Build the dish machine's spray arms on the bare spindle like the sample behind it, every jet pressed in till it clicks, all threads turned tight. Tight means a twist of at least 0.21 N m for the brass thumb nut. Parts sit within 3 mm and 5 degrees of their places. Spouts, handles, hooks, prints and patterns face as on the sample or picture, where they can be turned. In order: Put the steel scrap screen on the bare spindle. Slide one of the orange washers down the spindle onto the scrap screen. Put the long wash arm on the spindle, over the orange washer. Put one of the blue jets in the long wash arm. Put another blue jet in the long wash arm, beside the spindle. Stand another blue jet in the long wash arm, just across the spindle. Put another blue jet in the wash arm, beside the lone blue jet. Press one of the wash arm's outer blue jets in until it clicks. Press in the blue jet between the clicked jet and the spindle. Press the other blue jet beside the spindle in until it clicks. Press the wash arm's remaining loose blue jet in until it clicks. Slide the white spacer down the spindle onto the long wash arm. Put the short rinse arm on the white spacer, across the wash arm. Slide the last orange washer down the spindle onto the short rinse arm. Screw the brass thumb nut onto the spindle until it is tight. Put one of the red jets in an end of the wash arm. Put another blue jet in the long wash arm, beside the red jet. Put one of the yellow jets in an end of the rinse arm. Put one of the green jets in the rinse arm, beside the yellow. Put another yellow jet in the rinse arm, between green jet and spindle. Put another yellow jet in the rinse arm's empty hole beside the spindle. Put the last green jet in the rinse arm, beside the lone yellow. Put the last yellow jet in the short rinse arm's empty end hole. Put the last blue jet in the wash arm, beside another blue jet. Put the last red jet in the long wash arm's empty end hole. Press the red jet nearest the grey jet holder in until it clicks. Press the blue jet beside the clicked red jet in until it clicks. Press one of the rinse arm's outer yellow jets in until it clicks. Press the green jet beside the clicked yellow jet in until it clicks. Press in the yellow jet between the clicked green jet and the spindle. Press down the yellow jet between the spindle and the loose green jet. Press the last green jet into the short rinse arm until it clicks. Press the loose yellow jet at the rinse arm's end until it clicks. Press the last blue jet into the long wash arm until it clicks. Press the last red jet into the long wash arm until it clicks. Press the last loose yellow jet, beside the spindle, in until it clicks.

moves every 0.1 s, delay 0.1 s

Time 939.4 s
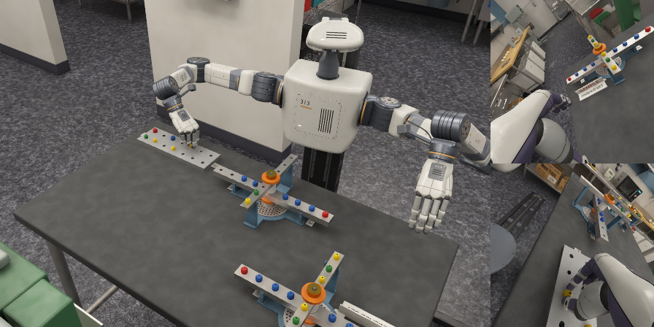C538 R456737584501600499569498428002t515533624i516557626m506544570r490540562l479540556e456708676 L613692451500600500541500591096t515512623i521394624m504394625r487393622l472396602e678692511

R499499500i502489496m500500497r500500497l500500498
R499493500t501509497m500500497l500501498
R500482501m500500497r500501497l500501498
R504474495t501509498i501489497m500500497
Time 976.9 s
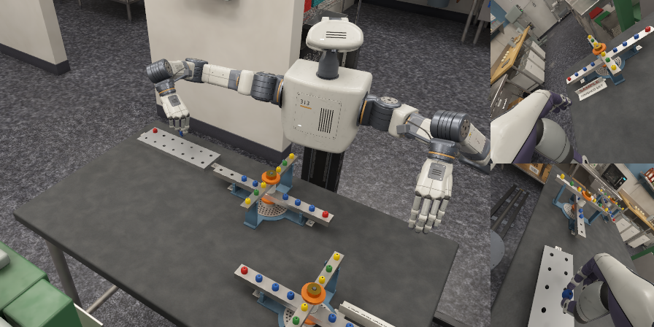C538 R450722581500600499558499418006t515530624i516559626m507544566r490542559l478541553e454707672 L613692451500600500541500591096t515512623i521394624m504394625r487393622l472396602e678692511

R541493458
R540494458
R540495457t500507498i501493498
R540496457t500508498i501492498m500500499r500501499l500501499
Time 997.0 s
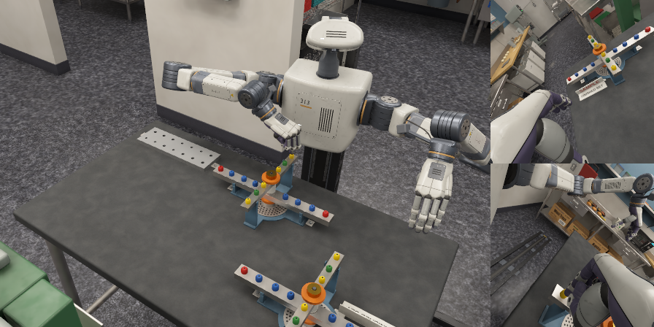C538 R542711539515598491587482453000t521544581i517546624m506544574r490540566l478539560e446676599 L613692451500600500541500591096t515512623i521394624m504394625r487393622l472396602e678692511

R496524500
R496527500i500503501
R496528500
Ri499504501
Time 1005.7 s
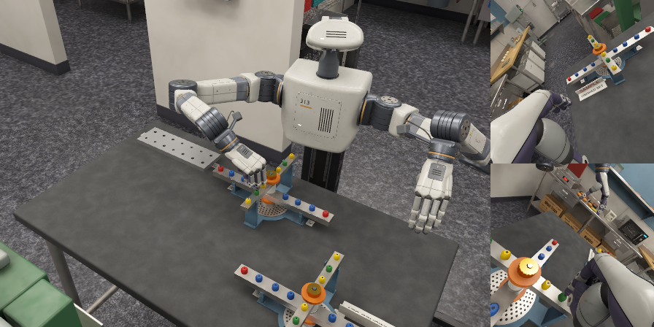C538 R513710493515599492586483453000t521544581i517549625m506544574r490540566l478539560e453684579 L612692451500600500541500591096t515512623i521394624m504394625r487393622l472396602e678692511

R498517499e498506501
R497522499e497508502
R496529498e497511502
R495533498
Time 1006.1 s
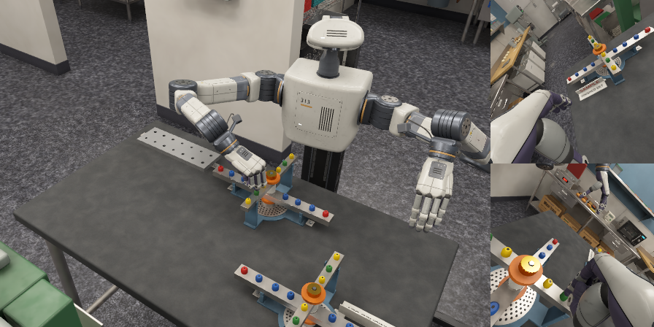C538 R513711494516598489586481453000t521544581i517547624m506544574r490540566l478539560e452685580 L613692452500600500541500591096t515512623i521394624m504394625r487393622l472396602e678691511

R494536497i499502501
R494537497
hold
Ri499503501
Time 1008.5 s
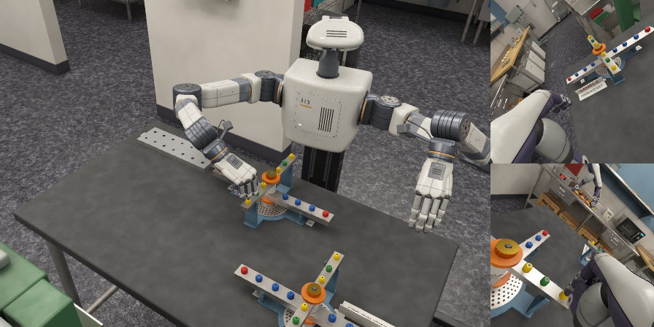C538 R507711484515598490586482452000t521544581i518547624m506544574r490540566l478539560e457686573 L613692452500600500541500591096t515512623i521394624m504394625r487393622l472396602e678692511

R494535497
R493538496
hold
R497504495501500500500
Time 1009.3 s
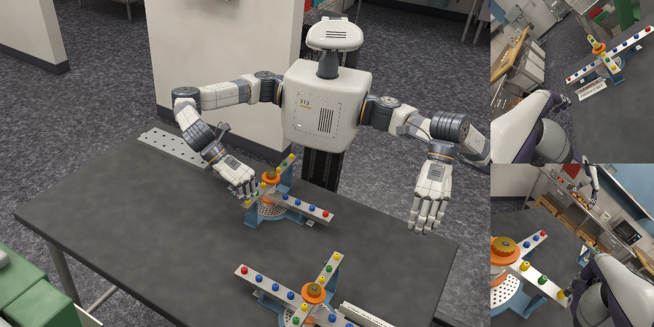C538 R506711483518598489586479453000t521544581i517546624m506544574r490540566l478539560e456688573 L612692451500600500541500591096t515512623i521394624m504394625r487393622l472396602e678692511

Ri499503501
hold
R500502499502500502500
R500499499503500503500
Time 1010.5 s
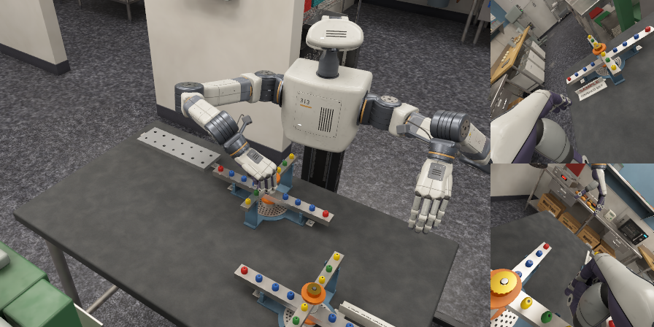C538 R523708486514599492586484452000t521544581i517548625m506544574r490540566l478539560e459683571 L613692451500600500541500591096t515512623i521394624m504394625r487393622l472396602e678692511

R559518511e514495487
R558521511
R552524510
R544525509
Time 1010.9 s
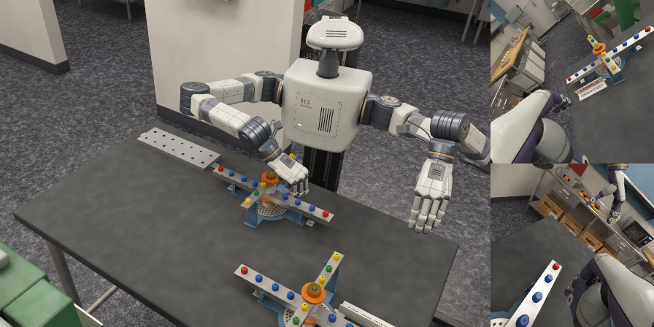C538 R545715490514599492586484452000t521544581i517547624m506544574r490540566l478539560e464680566 L613692451500600500541500591096t515512623i521394624m504394625r487393622l472396602e678692511

R527522505
R512517502
R502512500
R499510500
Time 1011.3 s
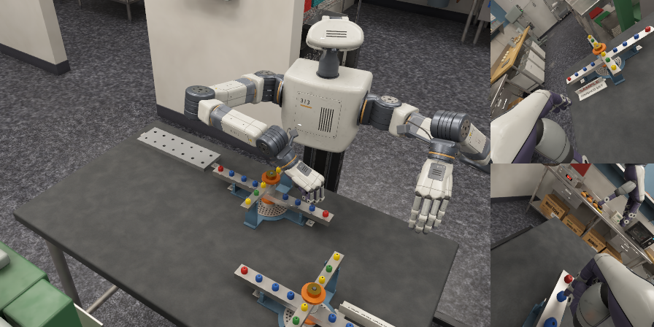C538 R555723491514599492586484452000t521544581i517547624m506544574r490540566l478539560e468682562 L613692451500600500541500591096t515512623i521394624m504394625r487393622l472396602e678692511

R499512500
R498516500e499504500
R497523500
R496530499i500502501
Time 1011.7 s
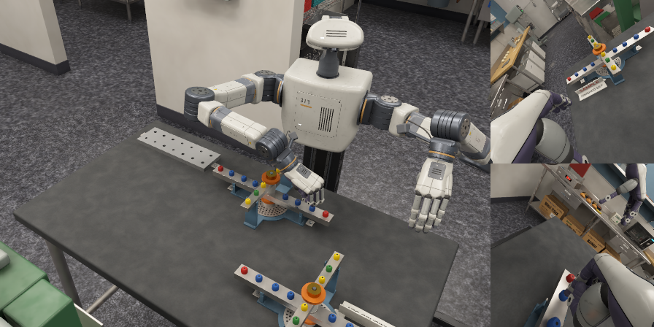C538 R555724491516598490586482452000t521544581i517546624m506544574r490540566l478539560e468683562 L613692452500600500541500591096t515512623i521394624m504394625r487393622l472396602e678692511

R496535499
R496538499
R496539499i499503501
R499503495501500500500
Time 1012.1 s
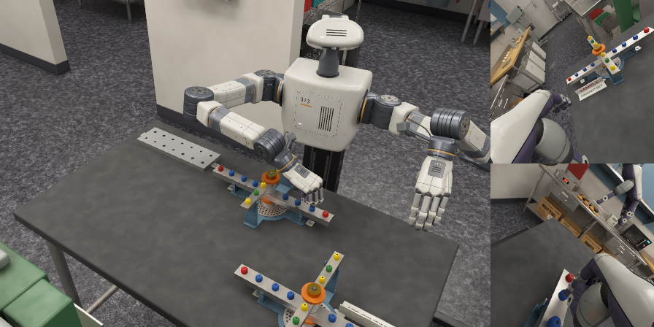C538 R555724491518598488585479452000t521544581i518547624m506544574r490540566l478539560e467684563 L613691453500600500541500591096t515512623i521394624m504394625r487393622l472396602e678692511

hold
Ri500502501
hold
Ri499504501
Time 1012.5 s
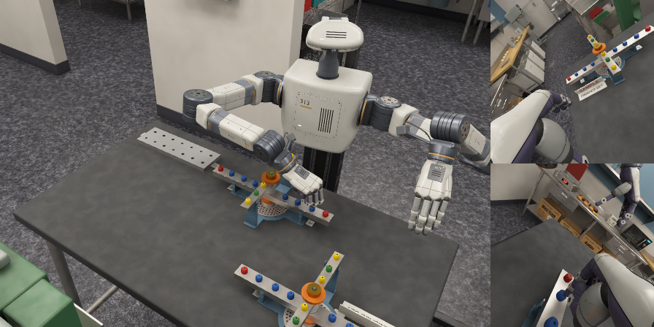C538 R555724490518598489585479452000t521544581i517547624m506544574r490540566l478539560e466685563 L613693451500600500541500591096t515512623i521394624m504394625r487393622l472396602e678692511

R500503499
R501499499502499503500e505492497
R500495500502499504500i499505501
R500492502502499504500
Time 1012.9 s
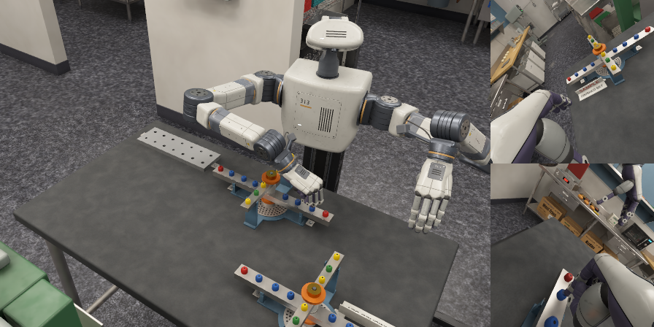C538 R555724490516598490586481452000t521544581i517547624m506544574r490540566l478539560e467685562 L612692451500600500541500591096t515512623i521394624m504394625r487393622l472396602e678692511

R504491501i500503501
R514491495i500502501
R522495488i500501500
R525503485e523497484
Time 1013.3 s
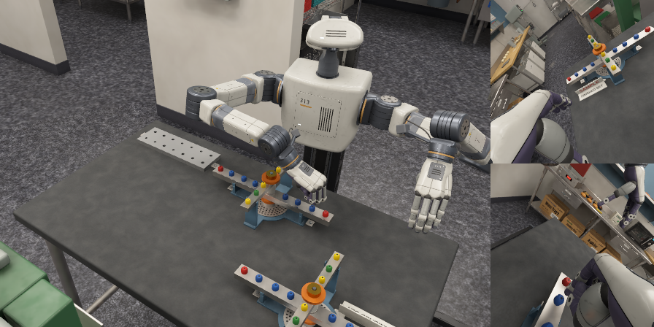C538 R557721489514599492586484452000t521544581i517548625m506544574r490540566l478539560e469681561 L612692451500600500541500591096t515512623i521394624m504394625r487393622l472396602e678692511

R520509488i500499500
R511511493
R503511498
R498514500
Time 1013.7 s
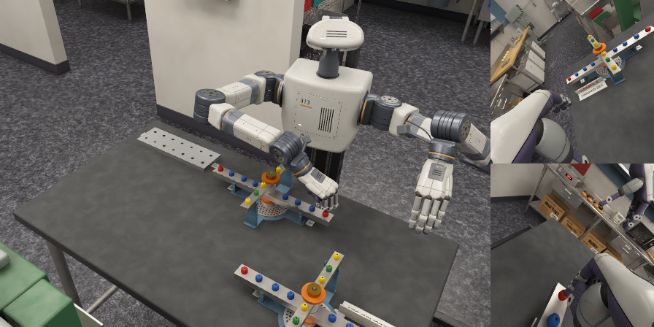C538 R564724485514599492586484452000t521544581i517548625m506544574r490540566l478539560e476681556 L613692451500600500541500591096t515512623i521394624m504394625r487393622l472396602e678692511

R497520500
R497528500
R496532499
R496536500
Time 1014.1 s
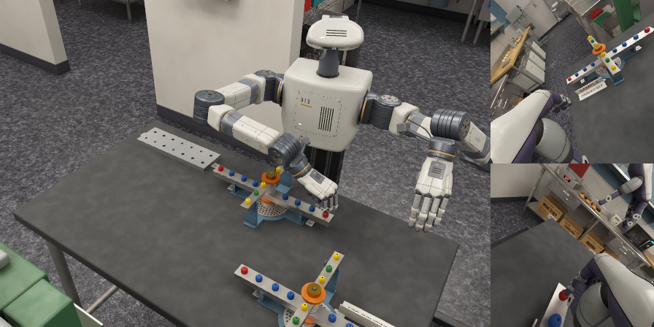C538 R564724485516598489586481452000t521544581i517547624m506544574r490540566l478539560e476683556 L613692452500600500541500591096t515512623i521394624m504394625r487393622l472396602e678692511

R496538500
R496538499
hold
hold
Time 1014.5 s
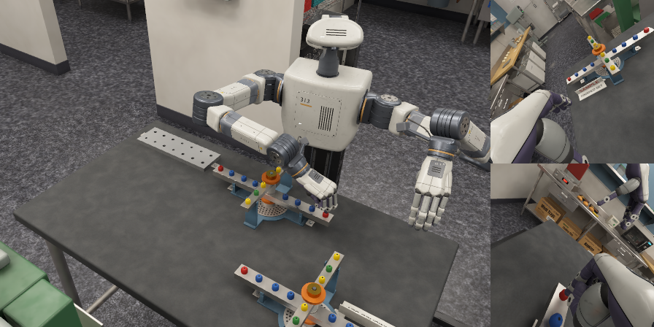C538 R564724485518598488585479452000t521544581i517548625m506544574r490540566l478539560e475685556 L613692453500600500541500591096t515512623i521394624m504394625r487393622l472396602e678692511

R497528499
R498517499e503497499
R499505499e504492499
R500493499e504489500
R500481499e505486500
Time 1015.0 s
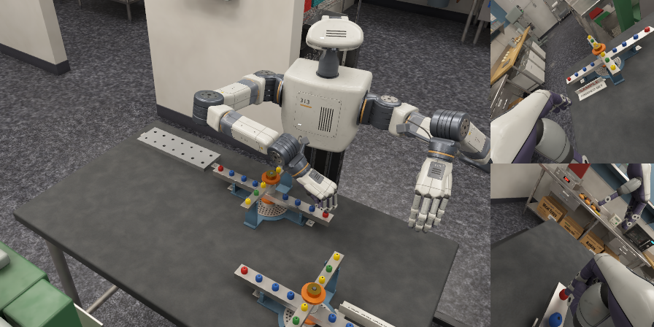C538 R564724485516598490586481452000t521544581i517549625m506544574r490540566l478539560e475683556 L613692452500600500541500591096t515512623i521394624m504394625r487393622l472396602e678692511

R501472500
R500477501
hold
hold
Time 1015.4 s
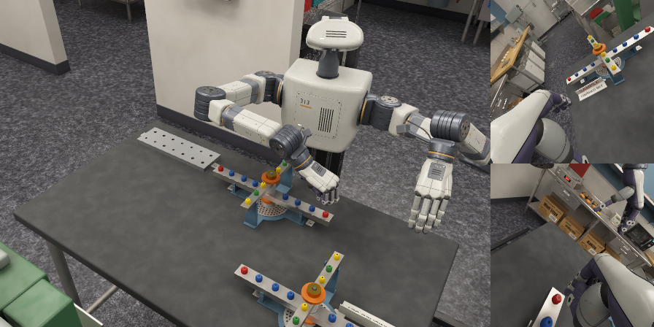C538 R564717485514599491586483452000t521544581i517548625m506544574r490540566l478539560e477678556 L613692451500600500541500591096t515512623i521394624m504394625r487393622l472396602e678692511

hold
hold
R491491504
R480481508
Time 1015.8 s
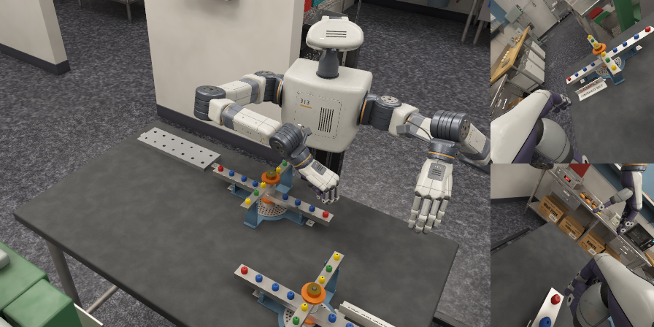C538 R564716485514599491586484452000t521544581i517548625m506544574r490540566l478539560e477678556 L613692451500600500541500591096t515512623i521394624m504394625r487393622l472396602e678692511

R465473512
R457473516e471493525
R451473518e468493530
R450474519e469496531
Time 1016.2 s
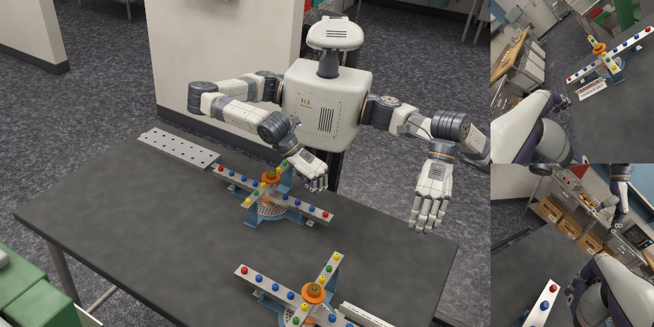C538 R553708490514599491586483452000t521544581i517548625m506544574r490540566l478539560e469676563 L613692451500600500541500591096t515512623i521394624m504394625r487393622l472396602e678692511

R449476519e471499531
R449478518e474500530
R449478518e476500530
R449479519e478502529
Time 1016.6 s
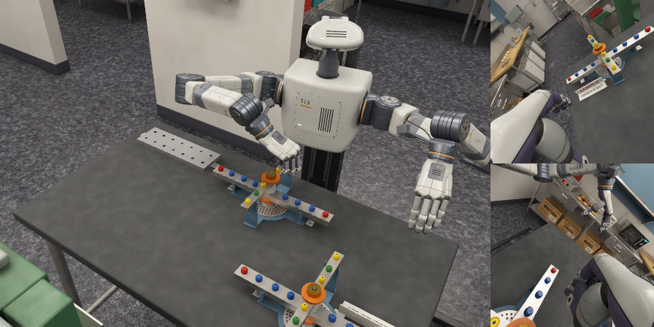C538 R534698497514599491586483452000t521544581i517548625m506544574r490540566l478539560e459675575 L613692451500600500541500591096t515512623i521394624m504394625r487393622l472396602e678692511

R447480519e479502531
R447482519e481502531
R447483519e484502528
R448485519e485504528
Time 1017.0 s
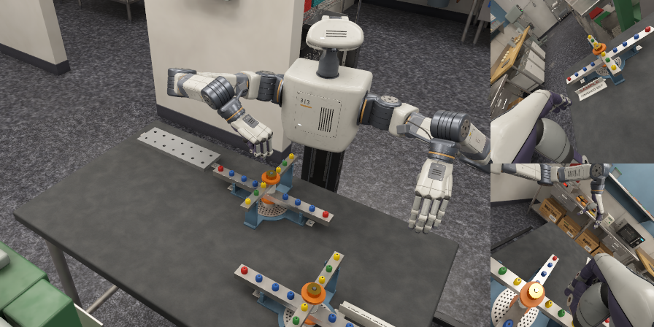C538 R515691505514599491586483452000t521544581i517548625m506544574r490540566l478539560e451676586 L613692451500600500541500591096t515512623i521394624m504394625r487393622l472396602e678692511

R455492516e488505523
R465498513
R480502507
hold
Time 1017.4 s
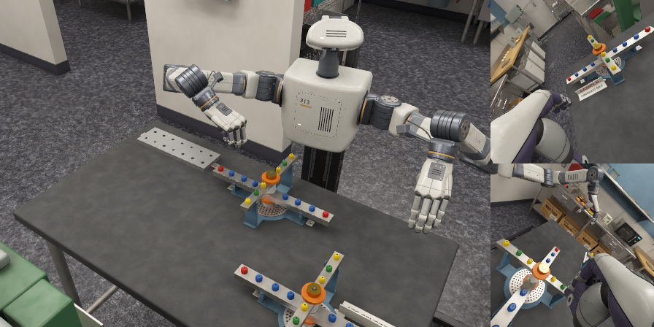C538 R497687512514599491586483452000t521544581i517548625m506544574r490540566l478539560e446677595 L613692451500600500541500591096t515512623i521394624m504394625r487393622l472396602e678692511

R500501500500500500500
hold
hold
Rt500501502i499503501
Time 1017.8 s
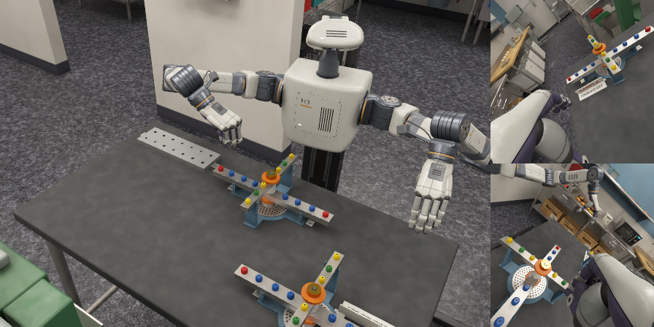C538 R496687513514599491586483452000t521544581i517548625m506544574r490540566l478539560e446678597 L613692451500600500541500591096t515512623i521394624m504394625r487393622l472396602e678692511

Rt499498517i498517504
Rt497481538i497538504
Rt495458540i498549499
Rt495448525i500541495l501500500
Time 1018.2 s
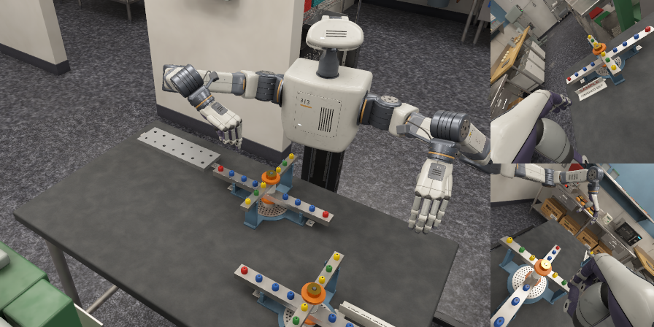C538 R496687513514599491586483452007t519537608i515573629m506544574r490540566l478539560e446678597 L613692451500600500541500591096t515512623i521394624m504394625r487393622l472396602e678692511

Rt498463507
Rt499480499
Rt500492498
Ri500501500
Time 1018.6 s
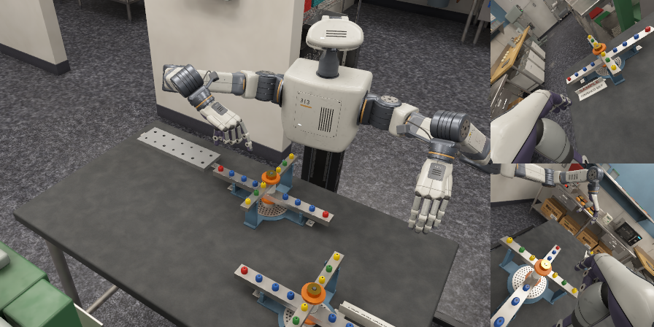C538 R496687513514599491586483452069t515491624i515605623m506544574r490540566l479539560e446678597 L613692451500600500541500591096t515512623i521394624m504394625r487393622l472396602e678692511

hold
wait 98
Rt501501501i500501500
Rt522514503i502509496m500500510r500500502
Rt551544495i505519490m499517538r499502524l500498507
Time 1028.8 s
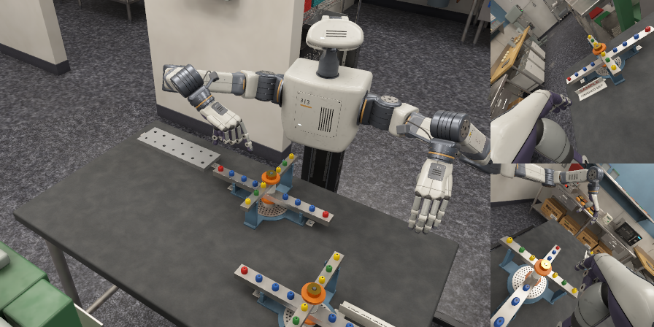C538 R496687513514599491586483452072t515488623i515606623m506544574r490540566l479539560e446678597 L613692451500600500541500591096t515512623i521394624m504394625r487393622l472396602e678692511

Rt558573476i509532479m498565550r495536551l495512534
Rt532589457i510532475m499599524r492588539l485551543
Rt494577456i507522480m500592489r494596510l478580519
Ri503508492l485571493
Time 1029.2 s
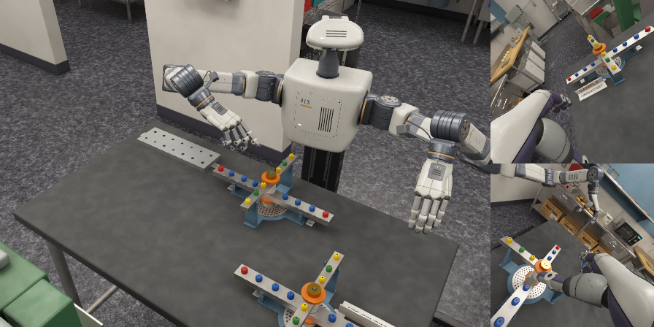C538 R496687513514599491586483452047t578556604i523635606m504601628r486574618l475550594e446678597 L613692451500600500541500591096t515512623i521394624m504394625r487393622l472396602e678692511

Rt488517488i500502498m500511492r500525484l492529489
Rt497499502i496485513m500487510r500505495l498507494
Rt496483511i490453528m499442521r500476513l500488508
Rt484470514i491424526m500406494r504424510l509454511
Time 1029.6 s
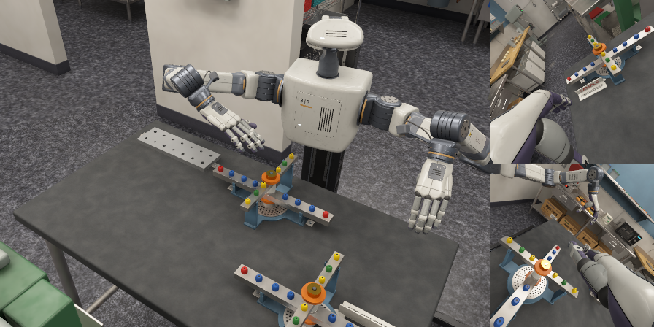C538 R496687513514599491586483452028t562600576i525639602m504646610r483640602l458615592e446678597 L613692451500600500541500591096t515512623i521394624m504394625r487393622l472396602e678692511

Rt472459506i496425512m502414461r507405474l518427487
Rt467460494i500453500m504452454r506429453l517438464
Rt477472494m502487472r503473457l514470461
Rt487485494i500493498l506495479
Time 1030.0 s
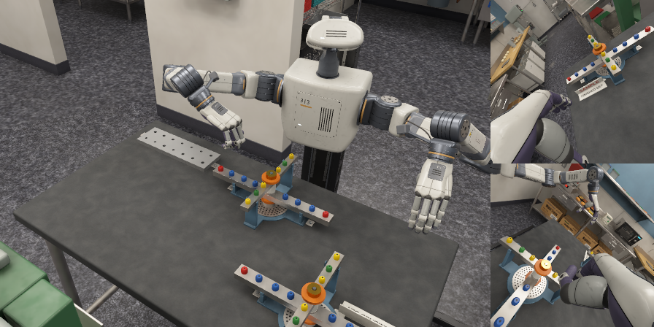C538 R496687513514599491586483452000t535560587i517556627m506545587r489543587l473544584e446678597 L613692451500600500541500591096t515512623i521394624m504394625r487393622l472396602e678692511

Rt494497495i500497499m500499494r501499494l502499492
R502501498t497499497m500500495r500501496l501500495
R511505494i500499500r500501497l500500497
R521512490t499500499
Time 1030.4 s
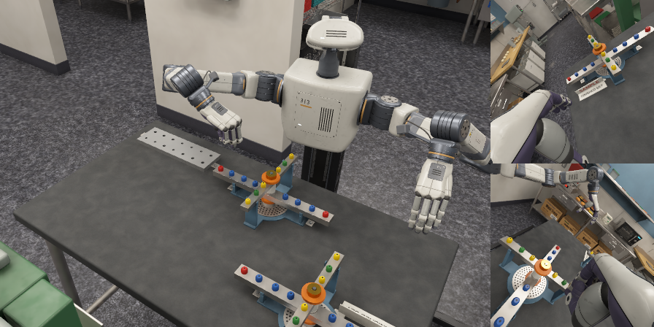C538 R496688513514599491586483452000t522545582i517548625m506543576r490539568l478538561e446678596 L613692451500600500541500591096t515512623i521394624m504394625r487393622l472396602e678692511

R531521486t499500499
R536529483e507504482
R538533482
R536534483
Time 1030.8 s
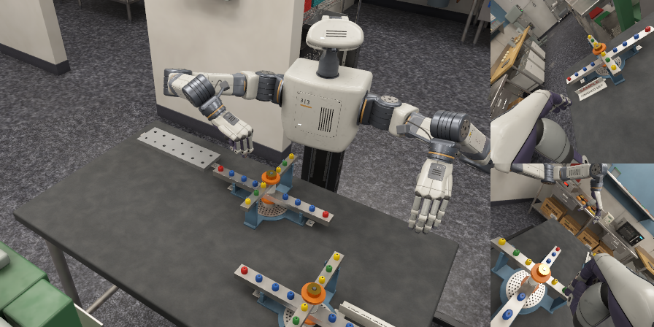C538 R505694508514599491586483452000t521544581i517548625m506543574r490540566l478538560e448679591 L613692451500600500541500591096t515512623i521394624m504394625r487393622l472396602e678692511

R528530487
R519525491
R510517496
R503512499
